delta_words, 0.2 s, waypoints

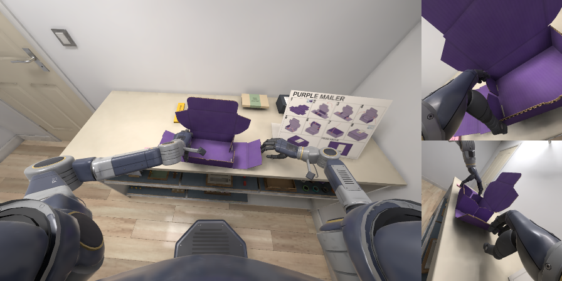R 272 601 359, -50 82 27, -73 -57 39, 29, tips 15 24 124, 21 67 125, 4 69 125, -13 70 121, -28 72 110. L -110 587 387, 1 99 17, -7 17 -98, 96, tips 15 20 119, 21 -113 120, 4 -112 121, -12 -114 118, -28 -111 97. Base. Head 0 54. Camera 654, 0 81 59, 100 0 0

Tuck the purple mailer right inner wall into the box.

R left 19 up 18 away 3 tipaway 1 tipleft 3 open 10t500495500i500510500m500505500r500505500l500505500 L down 11 near 3 tipnear 3t500500500i500500500m501512503r500500500l500500500 B500500500 E500499
